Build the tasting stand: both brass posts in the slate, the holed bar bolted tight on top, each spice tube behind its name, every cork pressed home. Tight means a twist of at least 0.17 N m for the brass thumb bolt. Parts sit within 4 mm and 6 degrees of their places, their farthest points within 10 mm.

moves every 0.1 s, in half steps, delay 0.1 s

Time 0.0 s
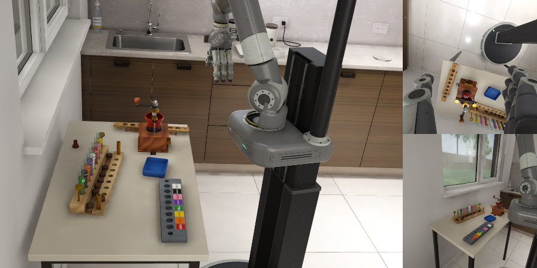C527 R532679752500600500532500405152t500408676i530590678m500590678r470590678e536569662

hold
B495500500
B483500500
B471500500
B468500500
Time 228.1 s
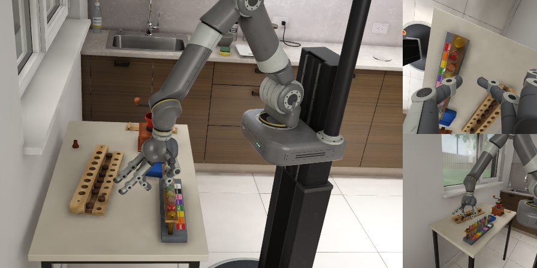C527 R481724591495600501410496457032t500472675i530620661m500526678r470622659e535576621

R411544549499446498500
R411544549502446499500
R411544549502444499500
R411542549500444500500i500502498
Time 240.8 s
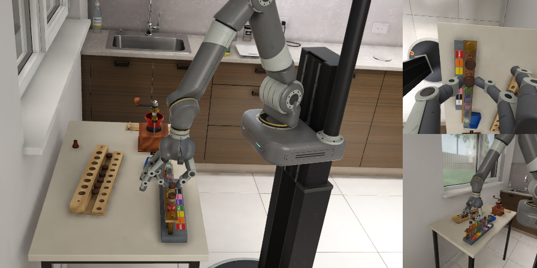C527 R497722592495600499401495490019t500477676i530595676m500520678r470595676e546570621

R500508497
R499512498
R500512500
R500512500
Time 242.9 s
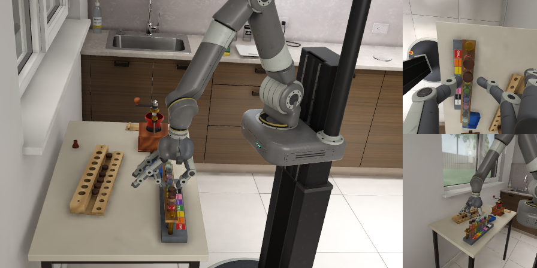C527 R495721593495600499401495489031t500472676i530618663m500526679r470617663e546570622

R414480541506456500500r500504497
R408496543507448499500
R407506542506446500500i500501499r500501499
R407512544507446502500
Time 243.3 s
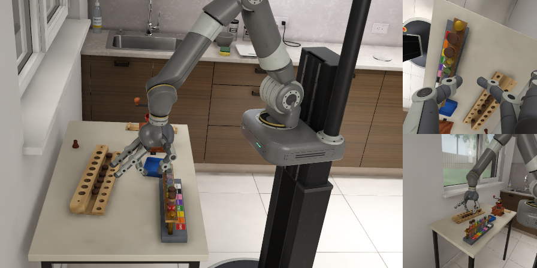C527 R477716601495600501409496458031t500472676i530624657m500526679r470624658e539572627

R409516545507444502500
R410522542505444503500
R411528540504446505500r500502498
R414534541505446506500
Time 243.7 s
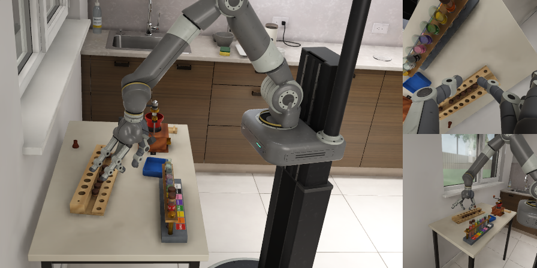C527 R456719611493600503435498424031t500472676i530625657m500526679r470623658e526580632

R417542541505444506500
R423554536504446507500
R430566532502448506500
R444576526502454506500
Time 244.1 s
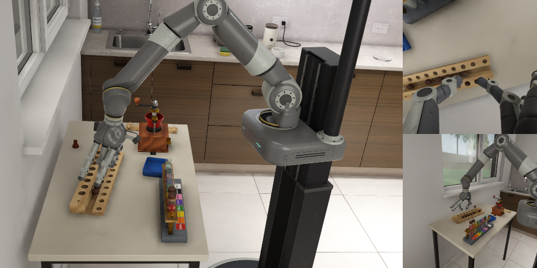C527 R438729620489599503472500404031t500472676i530625657m500526679r470623659e512591639

R459584519501468507500
R475580511500482506500
R488560505500494503500
R497538500
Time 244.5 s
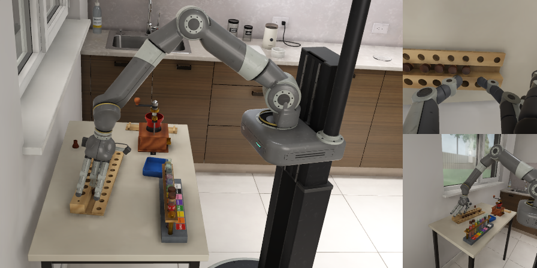C527 R428746625486599500497500400031t500472676i530625657m500526679r470623659e501605644

R502516499
R502504499
hold
hold
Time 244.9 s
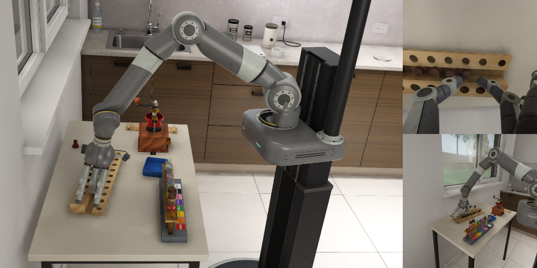C527 R427751625485599500497500400031t500472676i530625657m500526679r470623659e499608644

R503508500
R504516502
R501516502
R500512500
